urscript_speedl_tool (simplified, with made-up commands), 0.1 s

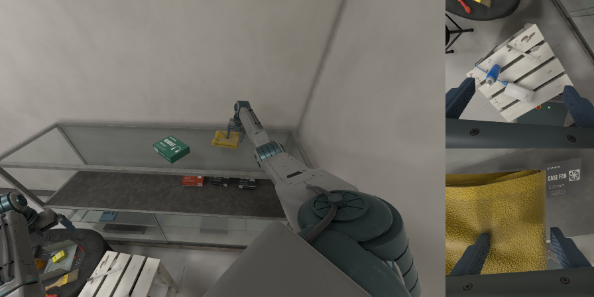R 75 569 815, -14 99 3, 97 15 -21, 76. L -625 627 252, 0 100 0, 75 0 67, 110. Camera 1617, 0 62 78, 100 0 0

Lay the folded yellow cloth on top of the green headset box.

right: speedl(in_tool([0.000, -0.008, 0.004, 0.00, 0.00, 0.00]), a=5)
right: rq_move(172)
left: speedl(in_tool([0.000, 0.000, 0.000, 0.00, 0.00, 0.00]), a=5)
left: rq_move(0)
